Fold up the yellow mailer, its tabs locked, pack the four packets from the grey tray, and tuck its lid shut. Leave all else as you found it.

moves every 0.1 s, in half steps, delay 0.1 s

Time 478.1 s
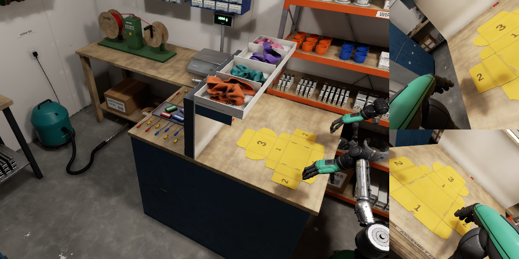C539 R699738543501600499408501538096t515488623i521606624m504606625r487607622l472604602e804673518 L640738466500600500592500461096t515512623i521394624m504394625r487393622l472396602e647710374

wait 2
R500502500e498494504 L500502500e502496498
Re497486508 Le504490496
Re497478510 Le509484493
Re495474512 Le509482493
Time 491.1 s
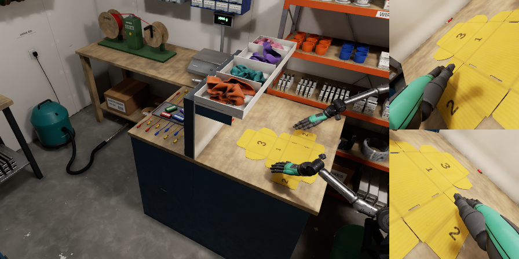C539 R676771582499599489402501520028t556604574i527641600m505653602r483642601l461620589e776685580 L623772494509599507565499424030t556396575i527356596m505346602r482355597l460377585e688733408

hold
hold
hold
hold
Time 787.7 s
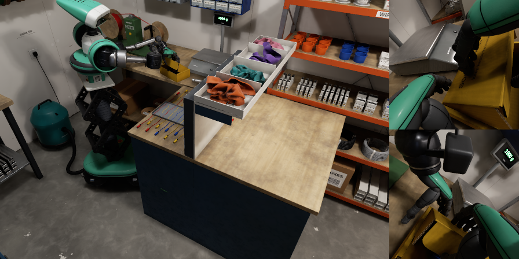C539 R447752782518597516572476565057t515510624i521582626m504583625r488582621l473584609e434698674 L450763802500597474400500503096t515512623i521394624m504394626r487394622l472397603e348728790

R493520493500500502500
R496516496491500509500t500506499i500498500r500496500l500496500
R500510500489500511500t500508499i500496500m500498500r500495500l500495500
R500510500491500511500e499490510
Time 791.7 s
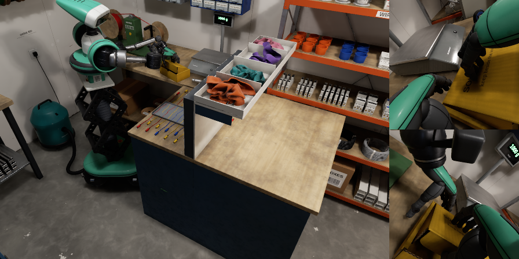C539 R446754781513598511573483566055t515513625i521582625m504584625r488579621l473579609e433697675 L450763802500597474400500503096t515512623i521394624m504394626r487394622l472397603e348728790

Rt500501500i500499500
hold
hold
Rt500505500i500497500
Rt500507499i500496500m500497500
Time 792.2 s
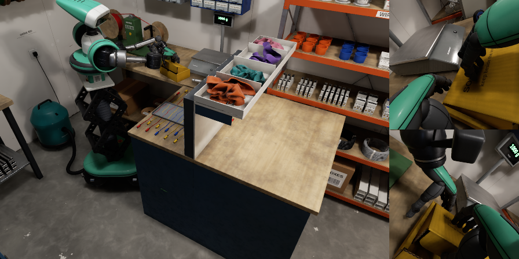C539 R446754781513598511573483566056t515511625i521582625m504584625r487579622l473579609e433697675 L450763802500597474400500503096t515512623i521394624m504394626r487394622l472397603e348728790

hold
hold
Rt500503500i500498500
Rt500502500m500498501
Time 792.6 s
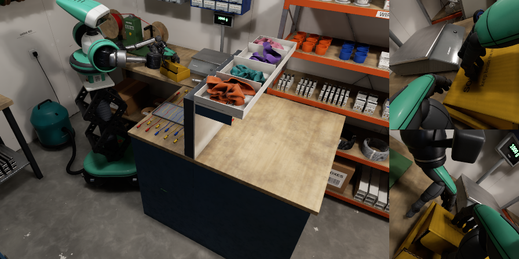C539 R446754781513598511573483566054t515513624i521582625m504584624r487579621l473579609e433697675 L450763802500597474400500503096t515512623i521394624m504394626r487394622l472397603e348728790

Rt500501500i500499500
Rt500501500
Rt500501500
hold
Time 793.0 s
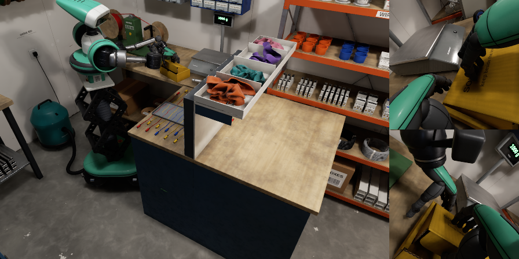C539 R446754781513598511573483566056t515511624i521582625m504584624r487579621l473579609e433697675 L450763802500597474400500503096t515512623i521394624m504394626r487394622l472397603e348728790

Rt500505500i500497500
Rt501507500m500497501
hold
hold
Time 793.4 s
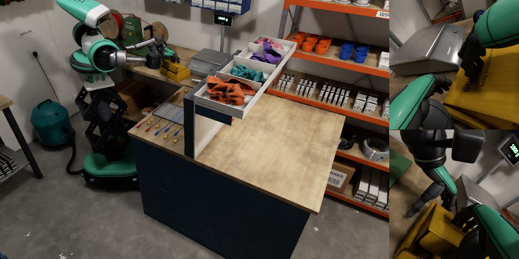C539 R446754781513598511573483566056t515512625i520582625m504584625r487579622l473579609e433697675 L450763802500597474400500503096t515512623i521394624m504394626r487394622l472397603e348728790

Rt500505500
Rt500503500
Rt500502500i500498500m500498501
Rt500501500i500499500
hold
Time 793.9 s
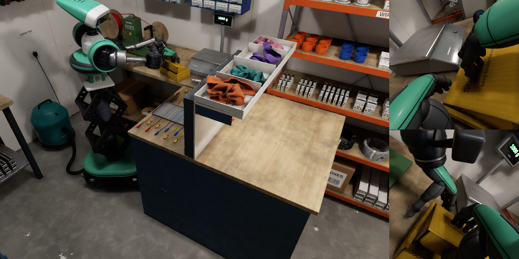C539 R446754781513598511573483566055t515513625i520582625m503584625r487579622l473579609e433697675 L450763802500597474400500503096t515512623i521394624m504394626r487394622l472397603e348728790

hold
Rt501505499i500497500
Rt501507499m501497500
hold
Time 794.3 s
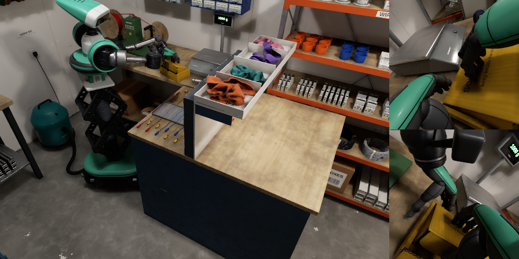C539 R446754781513599511573483566056t515512624i520582625m503584625r487579622l473579609e433697675 L450763802500597474400500503096t515512623i521394624m504394626r487394622l472397603e348728790

hold
Rt500503500
Rt500502500i500498500m500498501
Rt500501500i500499500
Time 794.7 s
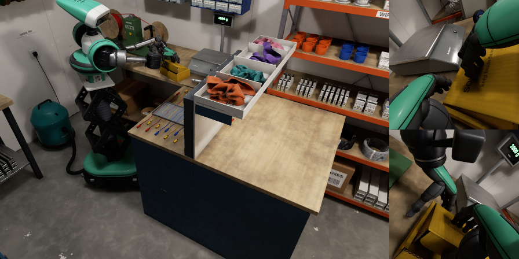C539 R446754781513598511573483566055t515512624i521582625m504584624r488579621l473579609e433697675 L450763802500597474400500503096t515512623i521394624m504394626r487394622l472397603e348728790

Rt500501500
Rt500501500
Rt500503500
Rt500506500i500497500m500497501
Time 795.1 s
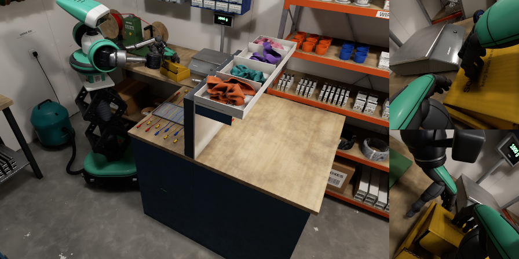C539 R446754781513599511573483566057t515511624i521582625m504584624r487579621l473579609e433697675 L450763802500597474400500503096t515512623i521394624m504394626r487394622l472397603e348728790

Rt500507500
hold
hold
hold
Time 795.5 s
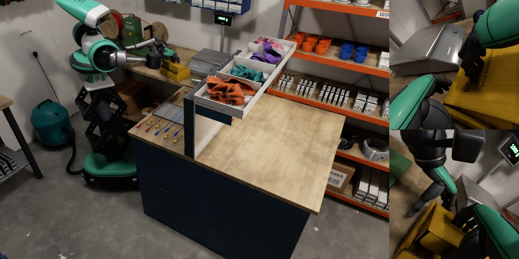C539 R446754781513598511573483566055t515513625i520582625m504584625r487579621l473579609e433697675 L450763802500597474400500503096t515512623i521394624m504394626r487394622l472397603e348728790

Rt500503500i500498500m500498501
Rt500502500
Rt500501500i500499500
hold
hold
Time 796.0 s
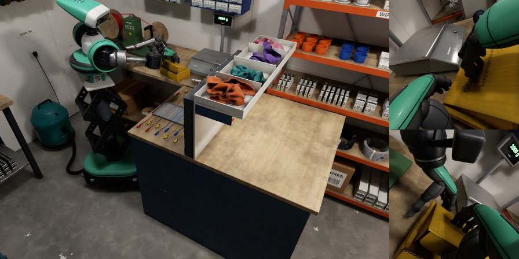C539 R446754781513599511573483566056t515511625i520582625m503584625r487579621l473579609e433697675 L450763802500597474400500503096t515512623i521394624m504394626r487394622l472397603e348728790

Rt501505499i500497500
Rt501506499m501497500
Rt501507499r500499500
Rt500506500
Rt500504500m500498501
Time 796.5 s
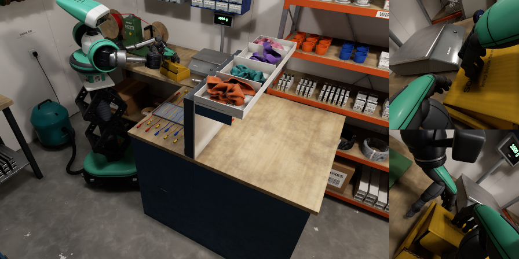C539 R446754781513598511573483566055t515512624i520582625m504584624r488579621l473579609e433697675 L450763802500597474400500503096t515512623i521394624m504394626r487394622l472397603e348728790

Rt500502500i500499500
Rt500501500
hold
Rt500501500m500499501
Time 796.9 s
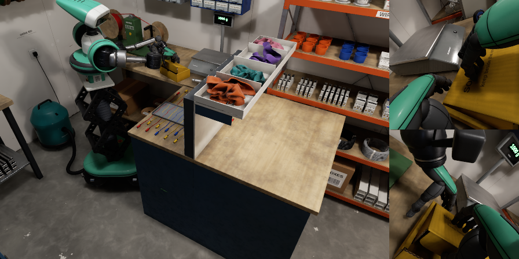C539 R446754781513599511573483566056t515511624i520582625m504584624r487579621l473579609e433697675 L450763802500597474400500503096t515512623i521394624m504394626r487394622l472397603e348728790

Rt500504500m500498501
Rt500506500i500497500
Rt500507500m500497501
hold
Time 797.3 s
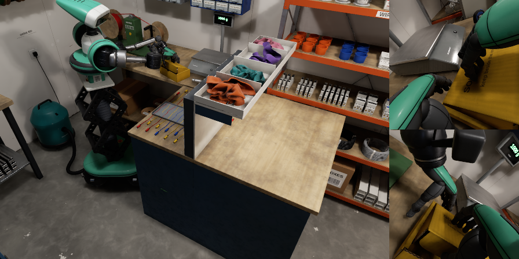C539 R446754781513599511573483566056t515511624i520582625m504584625r487579622l473579609e433697675 L450763802500597474400500503096t515512623i521394624m504394626r487394622l472397603e348728790

hold
Rt500504500
Rt500503500i500498500m501498501
Rt500502500i500499500
Rt500501500
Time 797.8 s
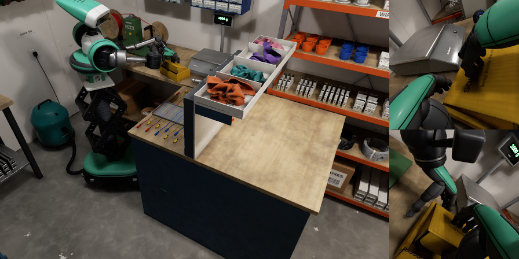C539 R446754781513598511573483566055t515512625i520582625m504584625r487579622l473579609e433697675 L450763802500597474400500503096t515512623i521394624m504394626r487394622l472397603e348728790

hold
hold
Rt500504499i500498500
Rt500507499i500497500m500497500
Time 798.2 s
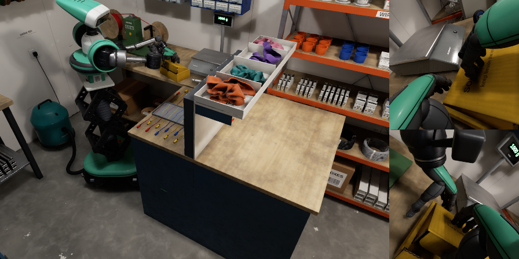C539 R446754780513599511573483566057t515511625i520582625m504584625r488579622l473579609e433697675 L450763802500597474400500503096t515512623i521394624m504394626r487394622l472397603e348728790

hold
hold
Rt500505500
Rt500503500i500498500m500498501
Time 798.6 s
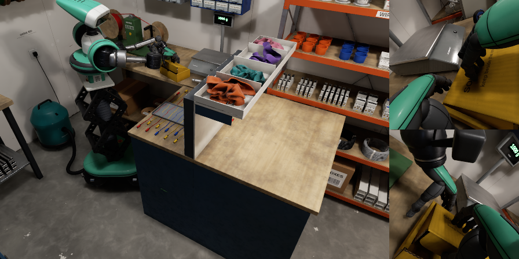C539 R446754781513598511573483566055t515512624i520582625m504584625r487579621l473579609e433697675 L450763802500597474400500503096t515512623i521394624m504394626r487394622l472397603e348728790

Rt500502500i500499500
Rt500501500
hold
hold
Rt500505500i500498500
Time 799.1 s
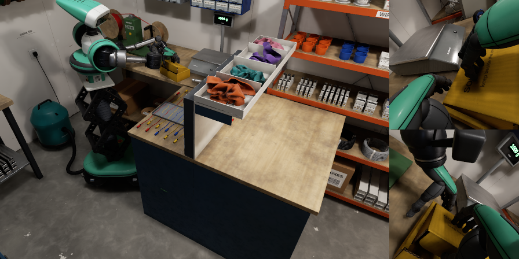C539 R446754781513599511573483566057t515511624i520582625m504584625r487579621l473579609e433697675 L450763802500597474400500503096t515512623i521394624m504394626r487394622l472397603e348728790

Rt501507500i500497500m500497500
hold
hold
Rt500504500
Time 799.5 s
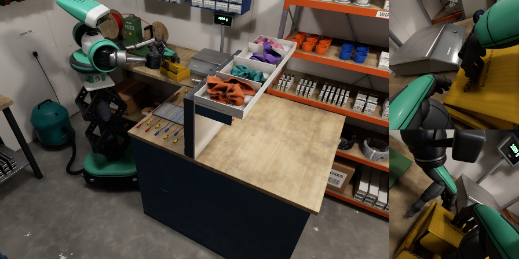C539 R446754781513599511573483566055t515512624i520582625m504584624r487579621l473579609e433697675 L450763802500597474400500503096t515512623i521394624m504394626r487394622l472397603e348728790

Rt500503500i500498500m500498501
Rt500502500i500499500
Rt500501500
hold
Rt500503500
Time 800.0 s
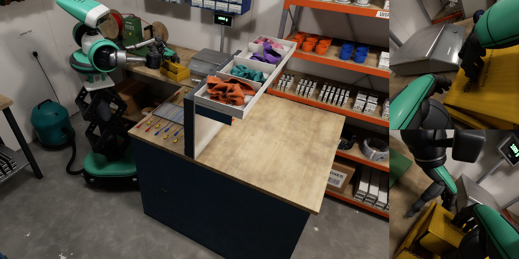C539 R446754781513599511573483566057t515511625i520582625m504584625r487579621l473579609e433697675 L450763802500597474400500503096t515512623i521394624m504394626r487394622l472397603e348728790

Rt500506499i500497500
Rt501507499m500497500
hold
Rt500505500
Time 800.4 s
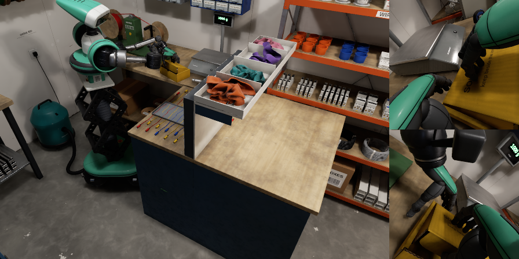C539 R446754781513599511573483566055t515512624i520581625m504584624r487579621l473579609e433697675 L450763802500597474400500503096t515512623i521394624m504394626r487394622l472397603e348728790

Rt500503500i500498500m500498501
Rt500502500i500499500
Rt500501500
Ri501500500m500499501
Rt500501500
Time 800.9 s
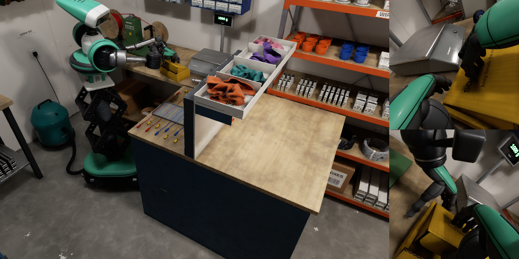C539 R446754781513599511573483566056t515512624i520582625m504584625r487579621l473579609e433697675 L450763802500597474400500503096t515512623i521394624m504394626r487394622l472397603e348728790

Rt500504500i500498500m500498500
Rt501507500i500497500m500497500
hold
Ri500497500
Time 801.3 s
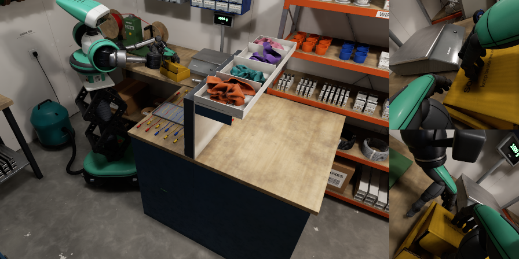C539 R446754781513599511573483566056t515512624i521582625m504584624r487579621l473579609e433697675 L450763802500597474400500503096t515512623i521394624m504394626r487394622l472397603e348728790

hold
Rt500504500
Rt500503500i500498500m500498501
Rt500502500i500499500
hold
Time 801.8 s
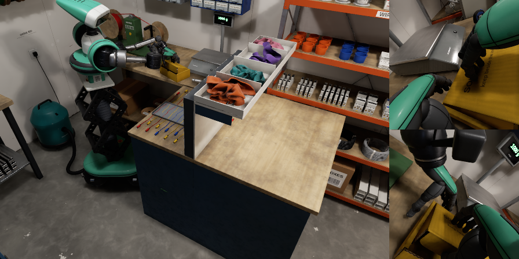C539 R446754781513599511573483566056t515512625i521582625m504584625r487579621l473579609e433697675 L450763802500597474400500503096t515512623i521394624m504394626r487394622l472397603e348728790

Rt500501500
Rt500502500
Rt500504499i500498500
Rt500506499i500497500m500497500
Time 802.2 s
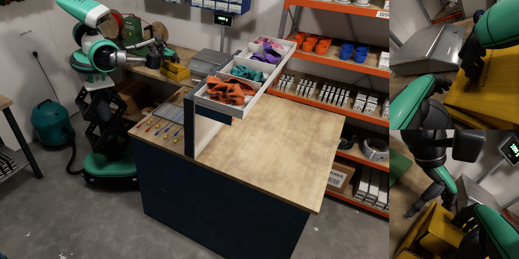C539 R446754781513599511573483566057t515511624i521582625m504584625r487579621l473579609e433697675 L450763802500597474400500503096t515512623i521394624m504394626r487394622l472397603e348728790

hold
hold
Rt500504500i500499500m500498501
Rt500502500
hold
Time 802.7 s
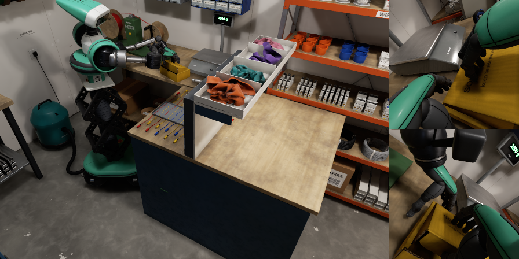C539 R446754781513599511573483566056t515512624i521582625m504584625r487579621l473579609e433697675 L450763802500597474400500503096t515512623i521394624m504394626r487394622l472397603e348728790

Rt500501500
Rt500502500i500499500
Rt500503500
Rt501506500i500498500
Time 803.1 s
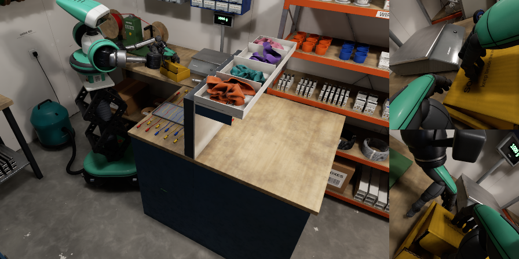C539 R446754781513599511573483566057t515510624i521582625m504584625r487579621l473579609e433697675 L450763802500597474400500503096t515512623i521394624m504394626r487394622l472397603e348728790

Rt501507500i500497500m500497500
hold
hold
Rt500505500i500498500
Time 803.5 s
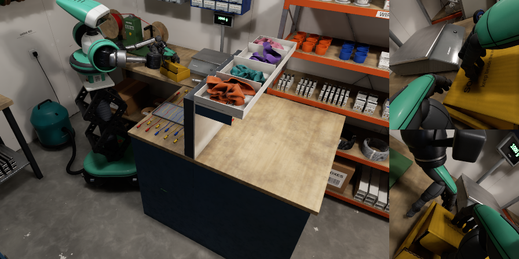C539 R446754781513599511573483566055t515512624i521581625m504584624r487578621l473579609e433697675 L450763802500597474400500503096t515512623i521394624m504394626r487394622l472397603e348728790

Rt500503500m500498501
Rt500502500i500499500
Rt500501500
Rm500499501
Rt500502500
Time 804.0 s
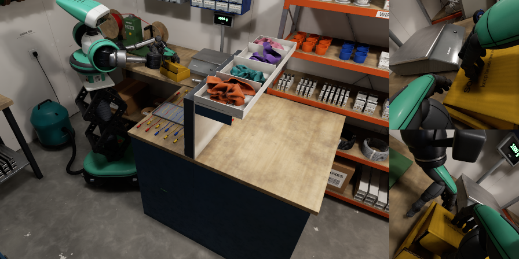C539 R446754781513599511573483566057t515511624i521582625m504584625r487578621l473579609e433697675 L450763802500597474400500503096t515512623i521394624m504394626r487394622l472397603e348728790

Rt500505499i500498500m500498500
Rt501507499i500497500m500497500
hold
hold
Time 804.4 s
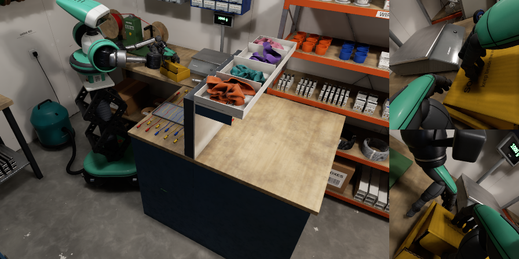C539 R446754781513599511573483566056t515512624i521581625m504584624r487578621l473579609e433697675 L450763802500597474400500503096t515512623i521394624m504394626r487394622l472397603e348728790

Rt500504500i500498500m500498501
Rt500502500i500499500
Rt500501500
hold
Rt500501500i501500500
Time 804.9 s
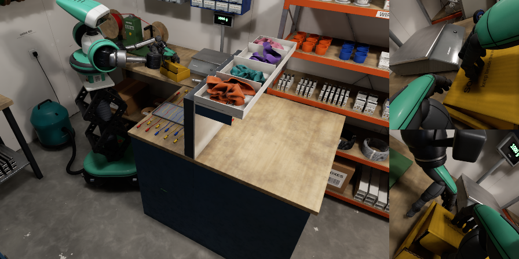C539 R446754781513599511573483566056t515511624i521582625m504584625r487578621l473579609e433697675 L450763802500597474400500503096t515512623i521394624m504394626r487394622l472397603e348728790

Rt500504500i500499500
Rt501506500i500498500
Rt501508500i500497500m500497500
hold
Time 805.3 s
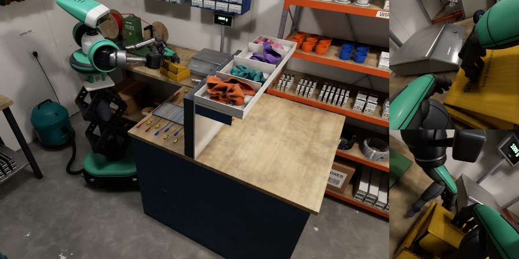C539 R446754780513599511573483566057t515511624i521582625m504584625r487579622l473579609e433697675 L450763802500597474400500503096t515512623i521394624m504394626r487394622l472397603e348728790

hold
Rt500504500i500498500m500498501
Rt500502500i500499500
Rt500501500
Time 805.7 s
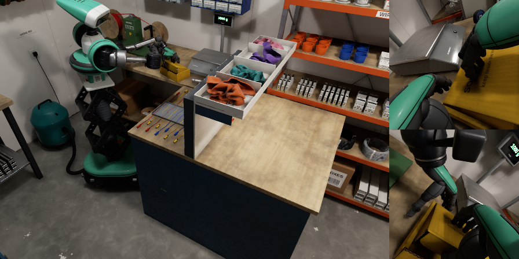C539 R446754781513599511573483566055t515512624i521581625m504584625r487578621l473579609e433697675 L450763802500597474400500503096t515512623i521394624m504394626r487394622l472397603e348728790

Rt500501500
Rt500501500i500500501m500499501
Rt500503500i500499500m500498501
Rt500505500i500498500
